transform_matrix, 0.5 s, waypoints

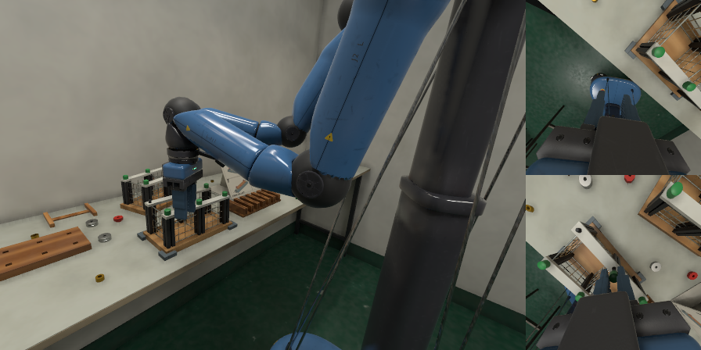R 576 -123 166, 14 8 -99, 50 -87 0, 17. L 447 84 176, 0 1 -100, 0 -100 -1, 32. Base. Camera 182 565 439, 16 -94 -30, -98 -19 7
right matrix: 0.856 0.499 0.139 0.576 0.492 -0.867 0.081 -0.123 0.161 -0.001 -0.987 0.166; gripper: 0.017
left matrix: 1.000 -0.004 0.001 0.447 -0.004 -1.000 0.005 0.084 0.001 -0.005 -1.000 0.176; gripper: 0.032
base: 0.000 0.000 0.000

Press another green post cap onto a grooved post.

right matrix: 0.856 0.499 0.140 0.576 0.492 -0.867 0.081 -0.124 0.162 -0.001 -0.987 0.139; gripper: 0.000
left matrix: 1.000 -0.004 0.001 0.447 -0.004 -1.000 0.005 0.083 0.001 -0.005 -1.000 0.176
